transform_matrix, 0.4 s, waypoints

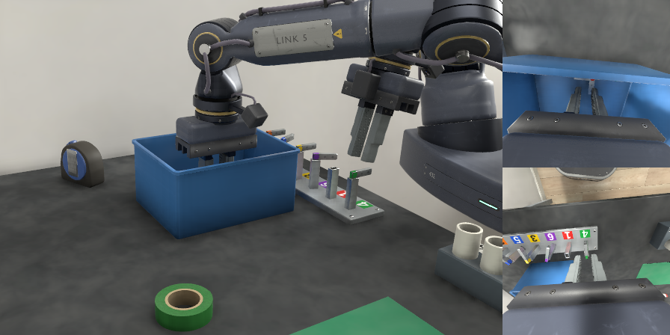R 401 9 950, 25 4 -97, -16 99 0, 19. L 605 -65 877, 0 0 -100, 99 16 0, 19. Camera 884 676 1222, -39 -85 -35, -92 40 4
right matrix: -0.955 -0.160 0.251 0.401 -0.154 0.987 0.043 0.009 -0.254 0.003 -0.967 0.950; gripper: 0.019
left matrix: -0.157 0.988 0.003 0.605 0.988 0.158 -0.001 -0.065 -0.001 0.002 -1.000 0.877; gripper: 0.019

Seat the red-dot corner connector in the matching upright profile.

right matrix: -0.955 -0.159 0.251 0.400 -0.153 0.987 0.043 0.010 -0.255 0.002 -0.967 0.950
left matrix: -0.157 0.988 0.003 0.613 0.988 0.157 0.000 -0.067 0.000 0.003 -1.000 0.877
